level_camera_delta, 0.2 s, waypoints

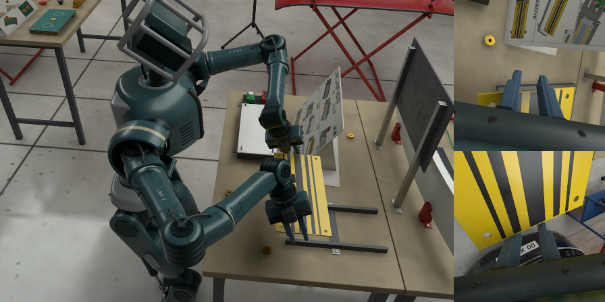R 218 891 685, 37 88 -28, 92 -38 2, 25. L 245 897 1035, 42 87 27, 90 -38 -20, 24. Base. Camera 1092, 2 66 75, 100 -3 0

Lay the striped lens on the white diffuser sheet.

R497499560503499499499 L495497540497501500499 B500500500
